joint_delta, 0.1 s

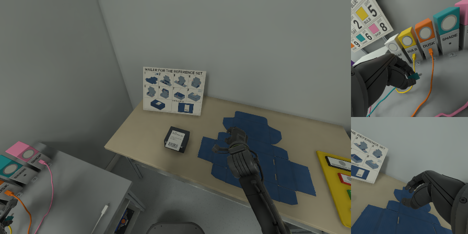R joints -11 20 -13 133 -24 -65 58, 465 -231 1016, 52 2 -85, 76 -48 45, 21, tips 13 22 104, 20 56 106, 5 57 105, -8 34 56, -18 33 50. L joints -29 0 58 122 1 -62 53, 169 587 925, 25 17 -95, 7 -98 -16, 7, tips 12 -29 104, 19 -48 106, 5 -50 104, -9 -36 47, -18 -35 43. Torso joints 844. Base. Head 0 48. Camera 129 1 1513, 67 0 -74, 0 -100 0

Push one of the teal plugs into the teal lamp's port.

R500500500499500501500499t500499501i500500500m500500500l501500499 L596481498487341435578493t504475489i498514494m499510495r500501500l501501501 B500500500
